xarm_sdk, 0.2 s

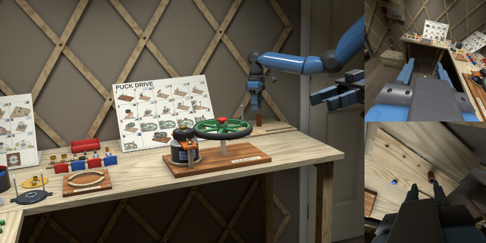R 607 -407 106, 0 0 -100, -41 -91 -1, 40. L 482 403 307, 89 41 -20, 42 -91 0, 56. Base. Camera 684 1368 531, 15 -95 -26, -99 -13 -7
right.set_servo_cartesian([607.1, -406.7, 105.5, -179.7, 0.0, -24.1])
right.set_gripper_position(366)
left.set_servo_cartesian([481.8, 402.7, 307.1, -178.9, -78.5, 23.8])
left.set_gripper_position(506)
base.move(0.0, 0.0, 0.0)

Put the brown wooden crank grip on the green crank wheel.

right.set_servo_cartesian([602.4, -413.3, 98.2, -179.7, 0.0, -23.3])
left.set_servo_cartesian([481.9, 402.7, 307.0, -179.0, -78.5, 23.9])
base.move(-0.2, -0.7, 0.0)
